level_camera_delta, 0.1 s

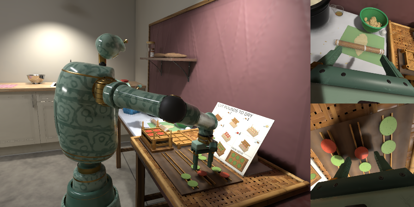R 230 475 866, -2 100 -1, -93 -2 -36, 66. L -61 359 1586, 70 64 31, 40 1 -92, 110. Base. Camera 563, 1 21 98, 100 -3 0

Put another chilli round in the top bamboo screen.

R500502500500500499500 L500500500 B500500500
